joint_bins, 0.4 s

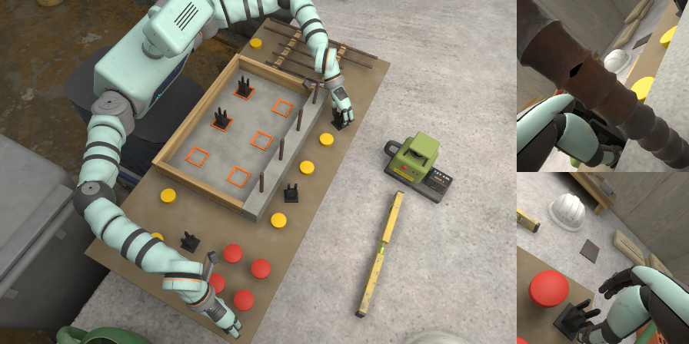R joints 121 86 -93 56 116 -67 33, 727 -535 279, -1 0 -100, 96 -28 0, 53, tips 12 6 105, 17 72 106, 4 72 105. L joints 114 73 -85 93 87 -42 41, 737 175 223, 20 -10 -98, -86 45 -22, 27, tips 13 -18 105, 18 -57 105, 4 -57 105. Torso joints 31. Base. Camera 844 -593 1217, -22 41 -88, 88 48 0

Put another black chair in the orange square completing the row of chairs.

128 128 128 128 128 128 128 170 128 128 128 128 128 128 128 128 128 135 130 131 128 139 119 125 29 129 120 126 128 132 127 128 130 127 128 128 128 128
